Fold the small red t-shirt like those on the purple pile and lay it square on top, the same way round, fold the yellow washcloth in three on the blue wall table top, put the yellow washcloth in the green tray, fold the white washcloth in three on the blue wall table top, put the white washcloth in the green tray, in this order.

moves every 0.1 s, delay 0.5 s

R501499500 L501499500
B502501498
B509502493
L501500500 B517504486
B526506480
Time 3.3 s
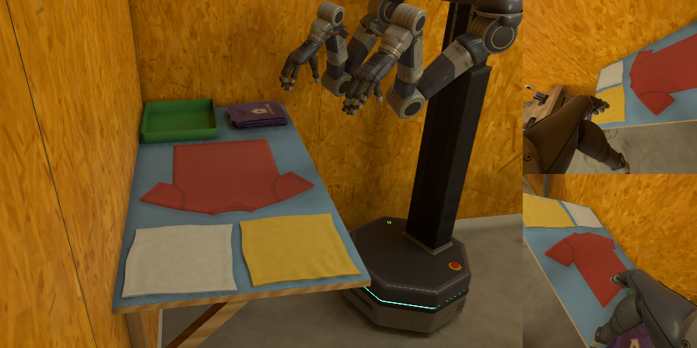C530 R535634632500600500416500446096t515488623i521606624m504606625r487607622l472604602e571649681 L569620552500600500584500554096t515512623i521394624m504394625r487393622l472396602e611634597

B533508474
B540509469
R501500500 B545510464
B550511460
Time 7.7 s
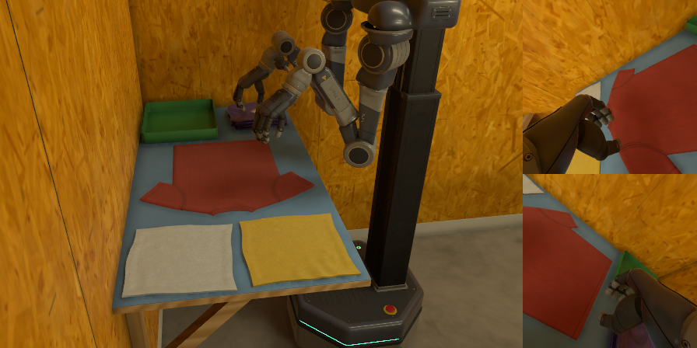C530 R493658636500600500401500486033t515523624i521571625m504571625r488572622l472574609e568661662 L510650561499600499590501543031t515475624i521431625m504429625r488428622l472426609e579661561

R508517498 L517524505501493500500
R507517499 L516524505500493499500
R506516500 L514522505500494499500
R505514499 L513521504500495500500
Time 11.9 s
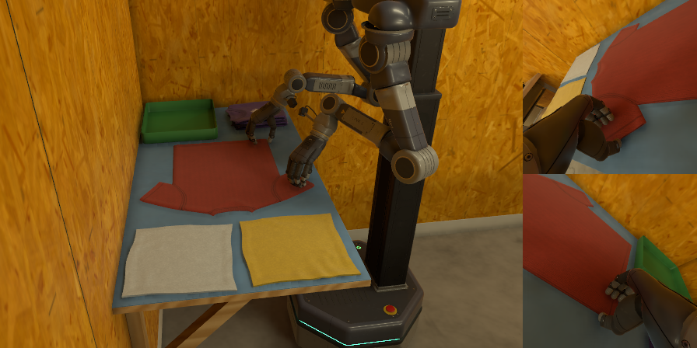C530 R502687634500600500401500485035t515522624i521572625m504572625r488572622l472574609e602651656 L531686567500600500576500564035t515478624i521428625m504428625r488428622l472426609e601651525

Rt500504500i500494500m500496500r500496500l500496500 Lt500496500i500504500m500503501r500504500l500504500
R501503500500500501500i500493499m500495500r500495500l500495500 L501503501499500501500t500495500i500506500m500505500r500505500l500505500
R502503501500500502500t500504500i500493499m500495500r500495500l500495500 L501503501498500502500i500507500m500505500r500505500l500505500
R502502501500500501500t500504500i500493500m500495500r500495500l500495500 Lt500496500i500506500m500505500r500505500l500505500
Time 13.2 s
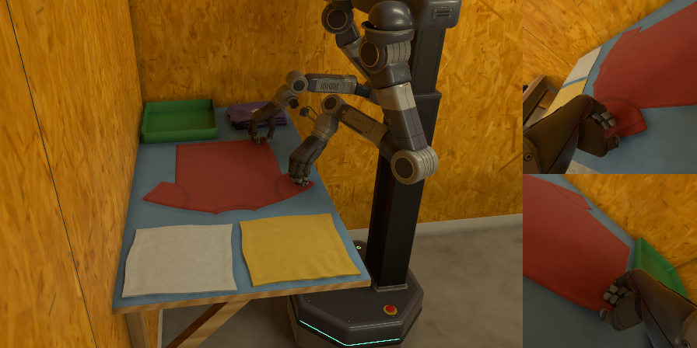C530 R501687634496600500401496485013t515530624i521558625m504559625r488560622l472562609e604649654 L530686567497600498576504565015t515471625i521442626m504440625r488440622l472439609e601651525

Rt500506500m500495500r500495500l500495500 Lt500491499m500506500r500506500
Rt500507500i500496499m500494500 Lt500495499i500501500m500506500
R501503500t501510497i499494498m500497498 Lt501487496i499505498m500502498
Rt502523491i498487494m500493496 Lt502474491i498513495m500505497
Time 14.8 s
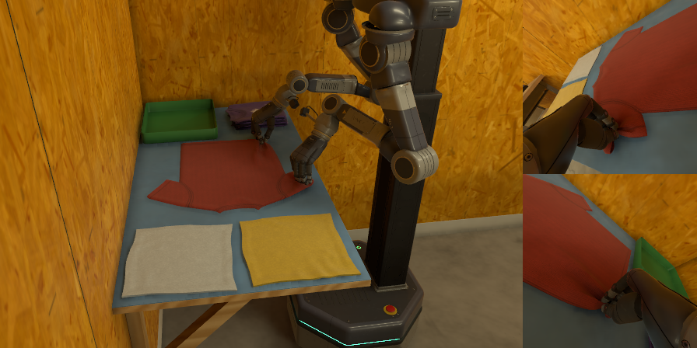C530 R502687634496600500401496485000t516538625i522550626m502547625r488547622l472549609e604649654 L531686567497600498576504565000t516462625i522449626m503454624r488453622l473451610e601651525

R498492500500500498500 L491481498501507499500
R498491500500500498500 L490480499501507499500e497503505
R497492499500500498500 L488479499501508498500e495505508
R496493499500500497500 L487480498501509498500
R495493500500500497500 L486481498502509497500
R495493500501500496500 L484483498502509497500
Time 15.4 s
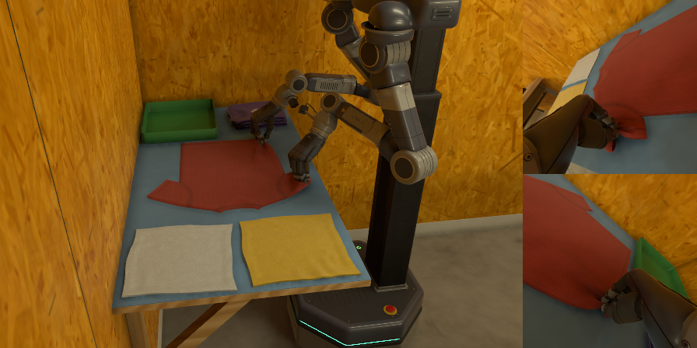C530 R501685634498600500401498485000t516539625i522550626m502547624r488547622l472549609e602651655 L528682567498600498580502561000t516461625i522448626m502454625r488453622l473451610e601651526

R494494500501500496500 L483484498502510497500
R494495499500500496500 L483486497502510497500
R495496499500500496500 L483488497501510496500
R494496500501500496500 L483491498501510496500
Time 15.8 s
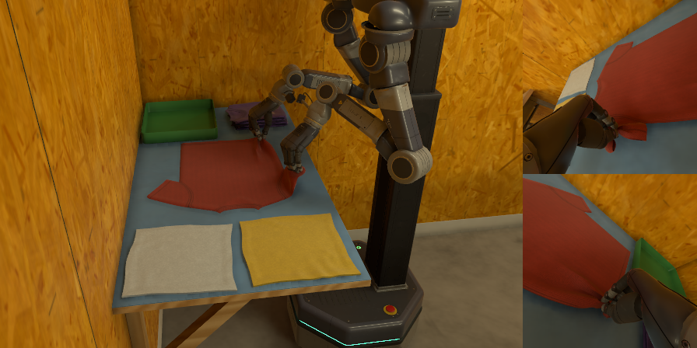C530 R500682633502600500401502485000t516539625i522550626m502547624r488547622l472549609e595654656 L523673566501600500587498550000t516461625i522448626m502454625r488453622l473451610e598654532

R494497499501500496500 L483492498501509497500
R494497499500500496500 L483493497500509497500
R495498500500500497500 L484495498500508497500
R496498500501500497500 L486496499501507498500
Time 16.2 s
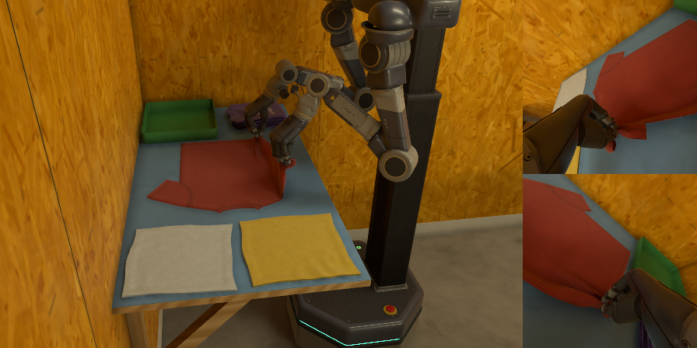C530 R497679633508600501401508485000t516539625i522550626m502547624r488547622l472549609e586658658 L515667565507600503593492536000t516461625i522448626m502454625r488453622l473451610e592659546

R496498499 L488497498501506498500
R497499499500500498500 L491498498500505498500
L495499499
R500499500
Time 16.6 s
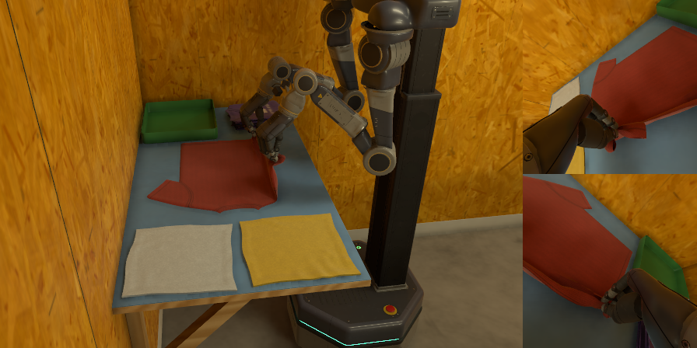C530 R494678633514599502402514486000t516539625i522550626m502547624r488547622l472549609e576660660 L507663563514599503596486523000t516461625i522448626m502454625r488453622l473451610e581661559

hold
hold
hold
hold
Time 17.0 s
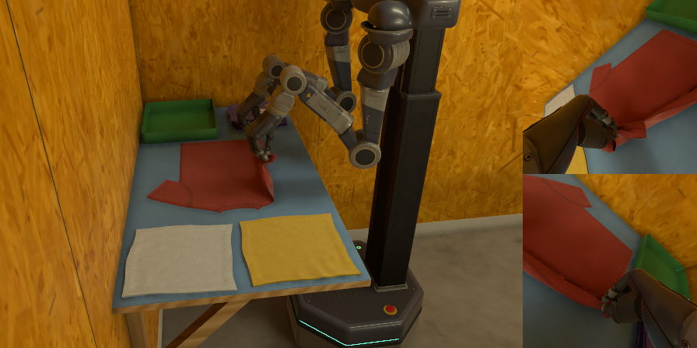C530 R493678633517598503403518486000t516539625i522550626m502547624r488547622l472549609e572660661 L502662563517598503597483514000t516461625i522448626m502454625r488453622l473451610e575660565

hold
R499500500500500498500 L496501499500502498500
R497500499501500496500 L491502499500504496500
R496500499501500494500 L487503499500506494500
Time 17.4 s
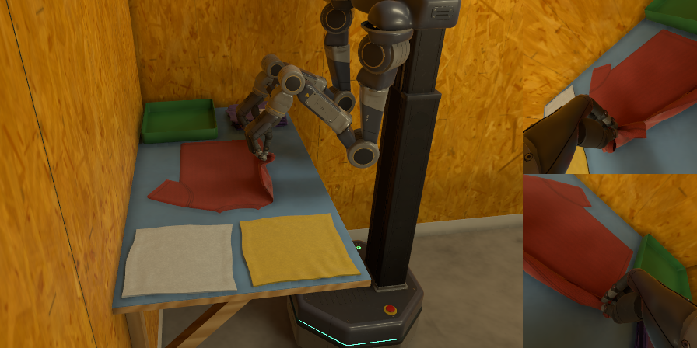C530 R492678633517598503403518486000t516539625i522550626m502547624r488547622l472549609e571660661 L502662563517599503597483515000t516461625i522448626m502454625r488453622l473451610e575660565

R495500499501500493500 L485504499500507493500
R495501499501500492500 L484505498501507493500e473491517
R495501499501500492500 L484506498501508492500
R495500500501500491500 L484507498500509492500
R495501500501500490500 L483509498499509492500
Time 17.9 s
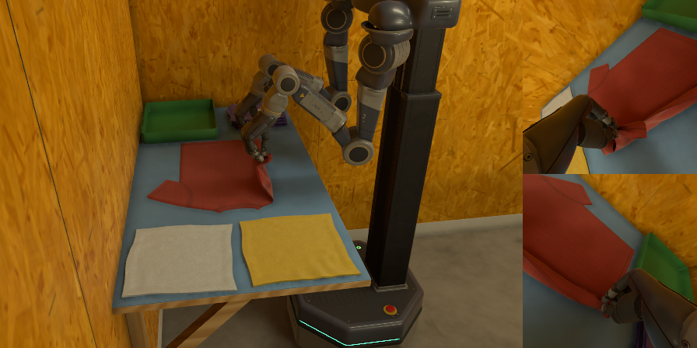C530 R491678632523597503404523486000t516539625i522551626m502547624r488547622l472549609e565661663 L499663562523597501597477509000t516461625i522448626m502454625r488453622l473451610e569658570

R495502499502500491500 L482511498499508491500
R495503499502500491500 L482511498499508490500
R496503499501500490500 L484512498498509491500
R496504499501500490500 L486514499498509491500
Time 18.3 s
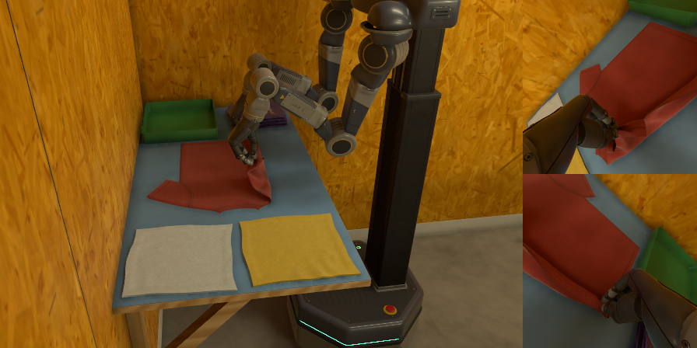C530 R489678632537593505408538487000t516539625i522551626m502547624r488547622l472549609e554660665 L490667561536593498593464495000t516460625i522448626m502454625r488453622l473451610e557654575

R496504499501500491500 L488514499498507491500
R496504499501500492500 L489514499498507492500
R497504499501500493500 L490514499498507493500
R497504500501500493500 L492512499498506493500
